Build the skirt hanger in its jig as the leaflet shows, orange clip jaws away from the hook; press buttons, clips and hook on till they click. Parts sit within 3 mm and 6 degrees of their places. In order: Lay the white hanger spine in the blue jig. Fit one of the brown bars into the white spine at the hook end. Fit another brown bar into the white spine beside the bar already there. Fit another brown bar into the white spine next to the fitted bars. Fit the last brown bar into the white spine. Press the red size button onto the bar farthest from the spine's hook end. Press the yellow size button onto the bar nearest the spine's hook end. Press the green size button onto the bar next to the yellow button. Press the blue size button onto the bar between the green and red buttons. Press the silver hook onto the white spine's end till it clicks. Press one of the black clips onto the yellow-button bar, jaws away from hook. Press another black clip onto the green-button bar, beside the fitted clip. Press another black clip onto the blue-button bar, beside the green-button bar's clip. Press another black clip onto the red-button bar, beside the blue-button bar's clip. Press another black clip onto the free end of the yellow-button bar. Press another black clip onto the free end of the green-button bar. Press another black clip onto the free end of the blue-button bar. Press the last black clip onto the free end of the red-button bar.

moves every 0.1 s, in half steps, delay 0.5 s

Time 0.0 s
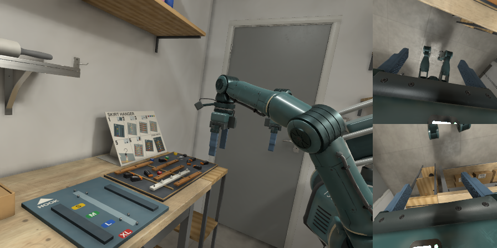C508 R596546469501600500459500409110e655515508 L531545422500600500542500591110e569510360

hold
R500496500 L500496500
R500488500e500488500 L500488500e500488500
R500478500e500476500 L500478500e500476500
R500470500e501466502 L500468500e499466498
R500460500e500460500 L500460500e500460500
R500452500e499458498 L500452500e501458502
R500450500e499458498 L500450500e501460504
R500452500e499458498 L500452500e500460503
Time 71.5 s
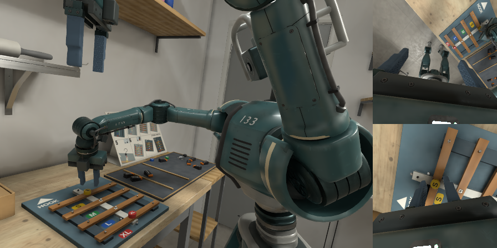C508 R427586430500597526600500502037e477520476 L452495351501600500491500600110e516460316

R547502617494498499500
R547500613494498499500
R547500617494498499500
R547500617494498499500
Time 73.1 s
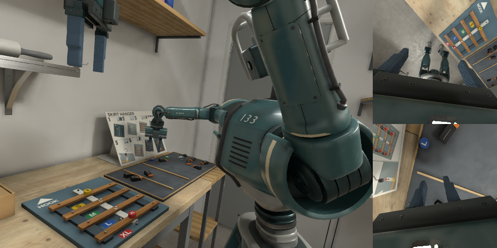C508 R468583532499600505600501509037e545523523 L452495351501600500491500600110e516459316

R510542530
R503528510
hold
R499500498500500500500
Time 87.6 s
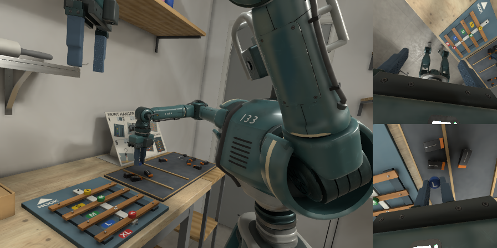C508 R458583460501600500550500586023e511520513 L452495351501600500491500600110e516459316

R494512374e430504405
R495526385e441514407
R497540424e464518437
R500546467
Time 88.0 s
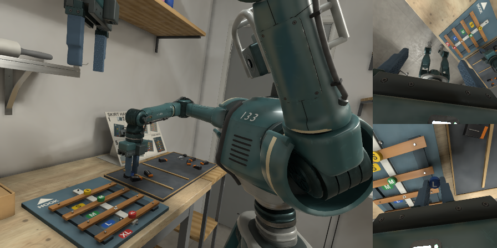C508 R457583435501600500550500587023e491518497 L453495351501600500491500600110e516459316

R500532493498498501500
hold
hold
hold
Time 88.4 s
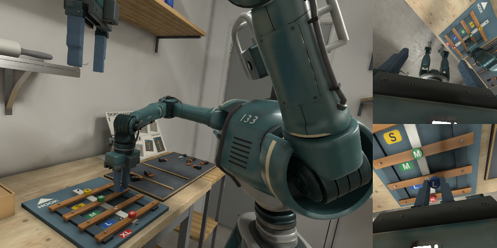C508 R456587408501600500549500587023e478520478 L452495351501600500491500600110e516459316

hold
hold
R500500503
hold
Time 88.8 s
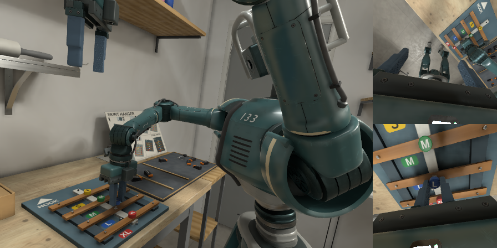C508 R456592406501600499549500587023e478522477 L452495351501600500491500600110e516459315

hold
hold
R500500500502486499500
R500500500502472499500
R497500500500466500500
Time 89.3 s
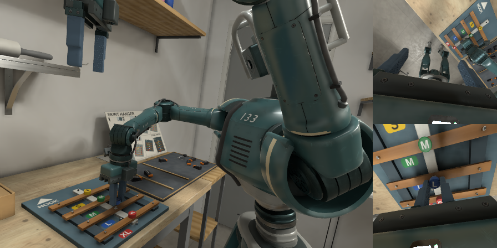C508 R456592407501600499549500587023e478522477 L452495351501600500491500600110e516459315

R497500500500468500500
R500500500501480502500
hold
R500500500500500500500
hold
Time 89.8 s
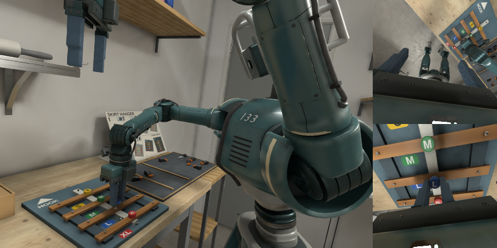C508 R456592407501600500536500593023e477522477 L452495351501600500491500600110e516459315

R500502500
R500508500
R500514500
R500516500499500498500
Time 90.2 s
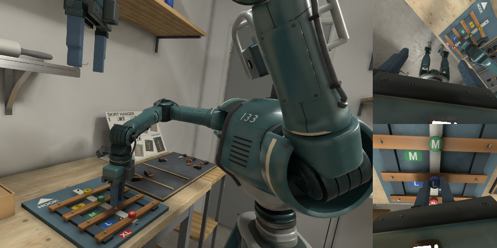C508 R456592407501600500525500597023e477522477 L452495351501600500491500600110e516459315

R500518500
R501528502
R501538502
R500532500
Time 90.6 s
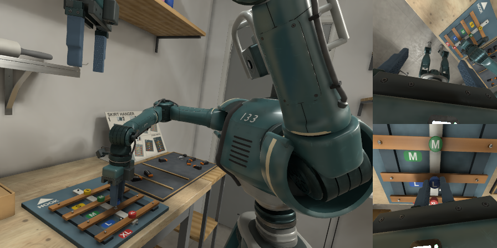C508 R456594407501600500525500597023e477523477 L452495351501600500491500600110e516459315

hold
hold
R500516503
R500504503
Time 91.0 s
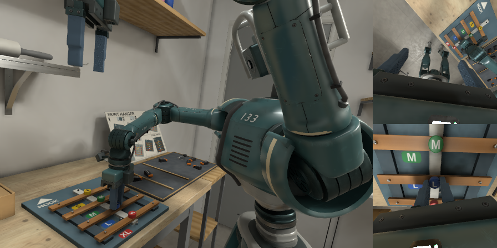C508 R456597406501600499525500597023e477525476 L453495351500600500491500600110e516458315

R500500503
R498500501500500500514
hold
hold
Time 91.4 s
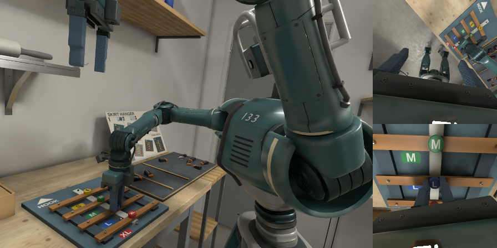C508 R456597406501600499525500597023e477525476 L453495351500600500491500600110e516459315

hold
hold
hold
hold
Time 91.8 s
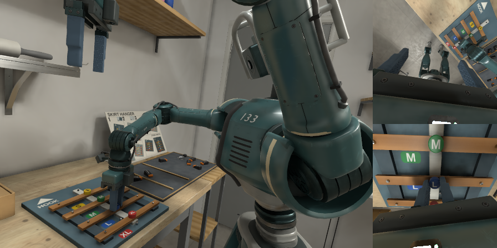C508 R456597407501600500525500597032e477525477 L453495351501600500491500600110e516459315

hold
R502500499
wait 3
R500476500
R503452508500496500500
R513440543502488499500
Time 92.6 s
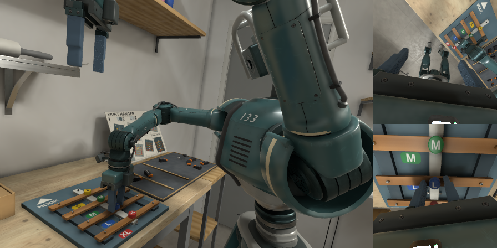C508 R456597407501600500525500597037e477525477 L452495351501600500491500600110e516459315

R522442581502480499500
R531462610499476498500
R537486620499474498500
R538496625502472499500e592496600
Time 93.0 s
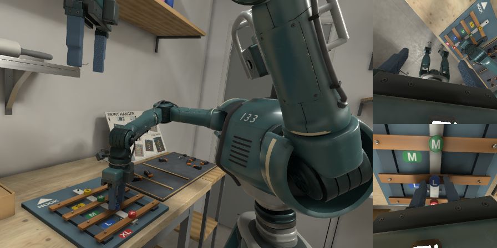C508 R456592407501600500523500597037e478522478 L452495351501600500491500600110e516459315

R538500625502472499500 Le500504503
R536502626502472499500
R538502628502472499500
R536500626502472499500
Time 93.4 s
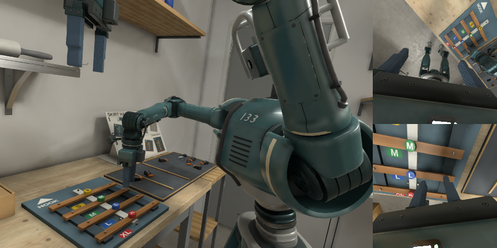C508 R462583429502600499506500600037e491519498 L452495351501600500491500600110e516459315

R539500626500472497500
R538500625500472497500
R538502628502472499500
R538502628502472499500e602516505
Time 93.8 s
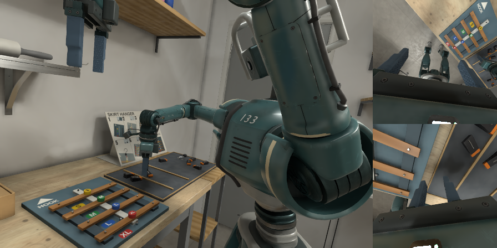C508 R471583457502600500485500599037e516520516 L452495351501600500491500600110e516459316

R536500626503472498500e588518500
R536500626503472498500e578518496
R538500628502472499500
R539500626502472499500
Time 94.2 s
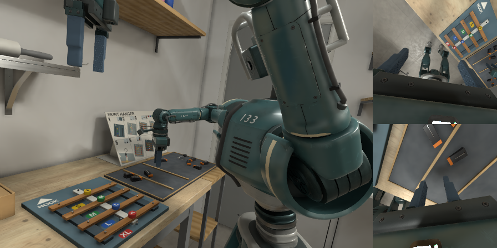C508 R479583485503600500464501593037e542523523 L452495351501600500491500600110e516459316

R538500625502472499500
R536500626502472499500e528504494
R536500629503470500500e515506496
R536500626502470499500e504498499
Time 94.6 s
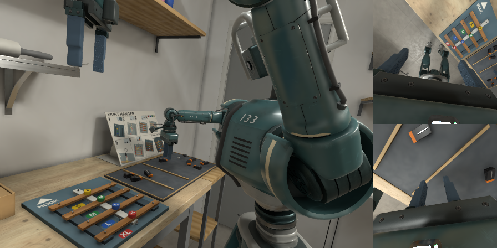C508 R487583513503600501446501584037e560526522 L452495351501600500491500600110e516459316

R535500624503472498500e491496502
R535500624503472498500e476498505
R534502623502472499500e463494508
R532508617502472499500e455492507
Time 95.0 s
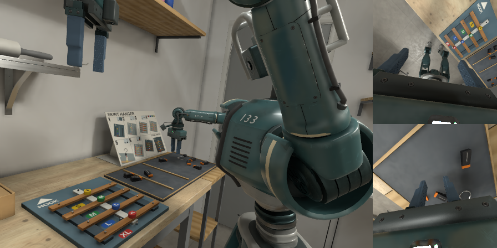C508 R496583541503600502429501571037e567527521 L452495351501600500491500600110e516459316

R529516606503474500500e442492510
R519528577503480500500e444500506
R507538542502488499500
R499530518503494500500
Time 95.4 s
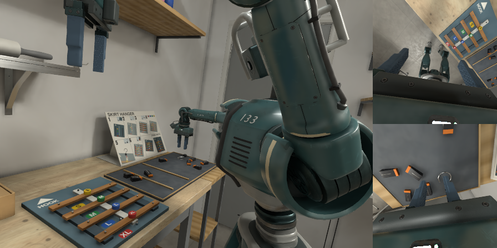C508 R504583568503600503416501554037e562526522 L452495351501600500491500600110e516459316

R499514506
hold
R497498500502500499500
hold
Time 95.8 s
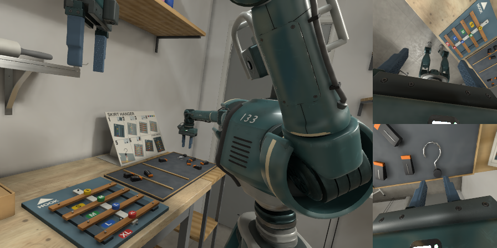C508 R509590585503600503409501542037e551525523 L452495351500600500491500600110e516458316

R497500500
R497514500
R496534501500500497500
R496542501
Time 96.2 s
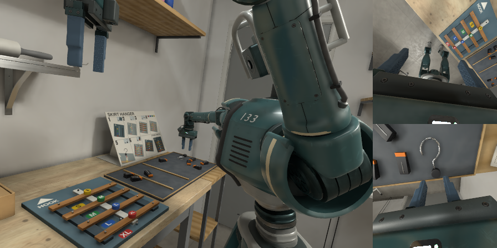C508 R509591586503600505409501541037e551526523 L452495351501600500491500600110e516459315

R497542500
R500532500
R500518500
R500510500
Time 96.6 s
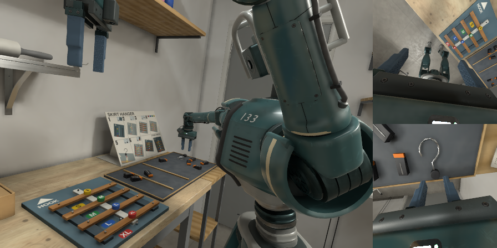C508 R508596586504600505409502541037e548525523 L453495351501600500491500600110e516459315

hold
hold
R500500500500500500477
hold
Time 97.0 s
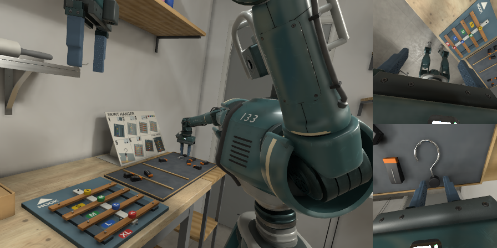C508 R508602586504600505409502541037e545525523 L452495351501600500491500600110e516459315

hold
hold
hold
hold
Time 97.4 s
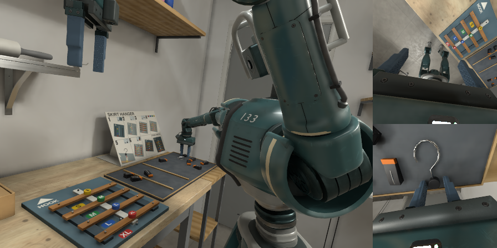C508 R508602586504600505409502541032e544525523 L452495351501600500491500600110e516459315

R499476498500502500500
R498448494499506498500
R485426474497516500500
R470416448500524500500
R452434421501530502500
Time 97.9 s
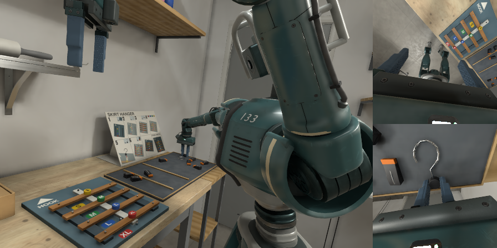C508 R508602586504600505409502541023e544525523 L452495351501600500491500600110e516459315

R439466398501534502500
R432490386498534501500
R429500381497534502500e496504501
R428502384497534502500e481504502
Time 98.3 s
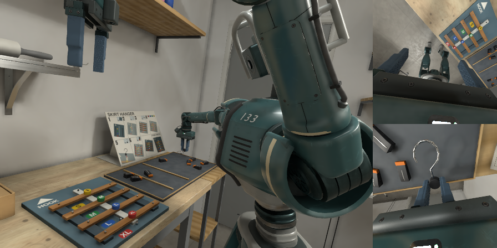C508 R503586578505600504415502553023e552525523 L452495351501600500491500600110e516459316

R428502384498534501500e471500502
R430500382498532501500
R430500382498532501500
R431500384498534501500
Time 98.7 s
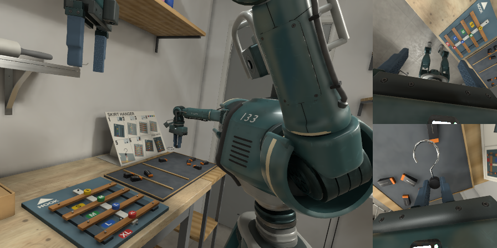C508 R491583557505600503429501571023e556525523 L452495351501600500491500600110e516459316

R432500386500534503500
R432500386500534503500
R432500386498534501500
R429500385498534501500e415490477
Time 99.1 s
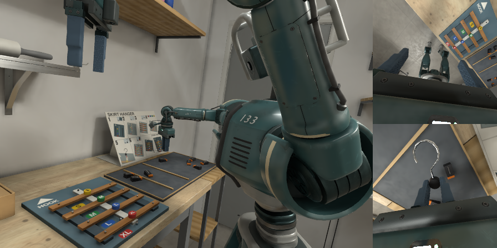C508 R475583531505600502449501586023e547524523 L452495351501600500491500600110e516459316

R431500387500534503500e410486471
R431500387500534503500e408486462
R432500388500534503500e407490455
R432498388501532502500
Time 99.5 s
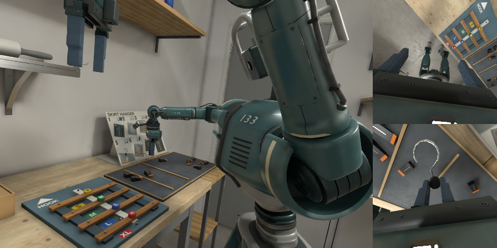C508 R460583506505600501472500596023e531522521 L452495351501600500491500600110e516459316

R432498388500532500500
R433500387498534501500
R433500387500534503500
R433500390501532502500
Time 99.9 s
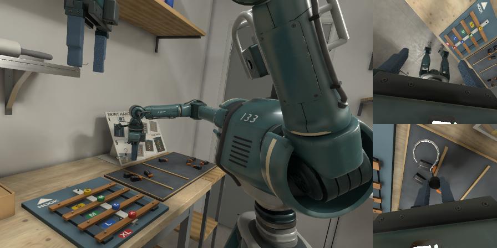C508 R445583481504600500498500600023e510520513 L452495351501600500491500600110e516459316

R432504388501532502500
R435518393500532503500e439504398
R444534404500530503500
R463546442501522502500
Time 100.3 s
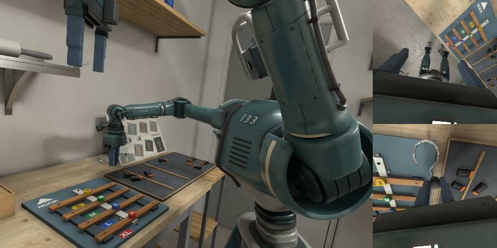C508 R430583456504600500523499597023e490519497 L452495351501600500491500600110e516459316

R486552478501512502500
R496534498500506503500
hold
R500500503500500500500
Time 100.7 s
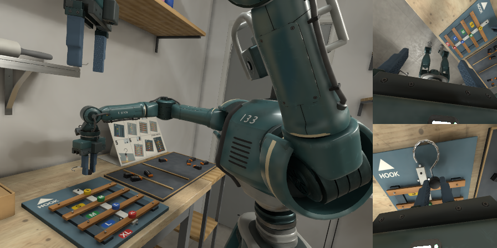C508 R416587432503600499546499589023e476521474 L452495351501600500491500600110e516459316

hold
R500500500
hold
R500506500
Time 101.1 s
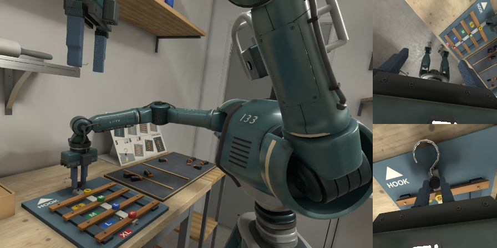C508 R414594429502600499551499586023e475525470 L452495351501600500491500600110e516459316

R500514500
R500516500
R498516501
R500528500
R500538500
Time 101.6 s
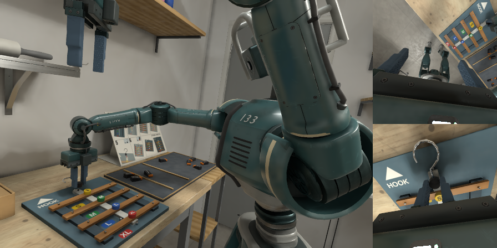C508 R414594429503600500551499586023e475525470 L452495351501600500491500600110e516459316

R500532500
R501532502500498497500
hold
hold
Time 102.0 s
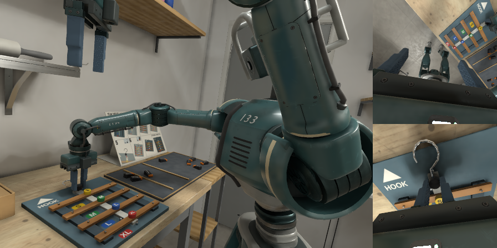C508 R414597429503600499551499586023e474527469 L453495351501600500491500600110e516459316

R501516502
R501502502
R501500502
R501500502500502500510
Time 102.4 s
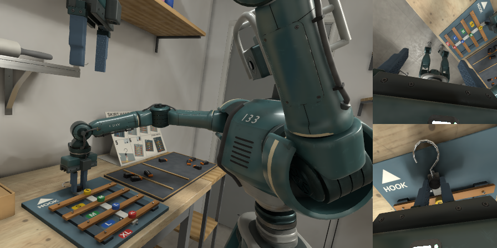C508 R414599429502600499551499586023e474528468 L453495351500600500491500600110e516459316

R501500502500502500507
hold
hold
R499498498
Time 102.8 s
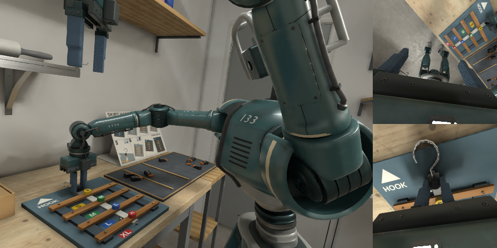C508 R414599429503600500550499586023e474527469 L452495351501600500491500600110e516459316

R499486498
R500474500
R500478500
R500488500
R500496500
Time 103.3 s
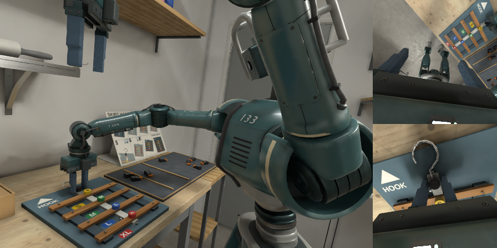C508 R414599429503600500551499586030e474527469 L452495351501600500491500600110e516459316

hold
R500500500500500500483
hold
hold
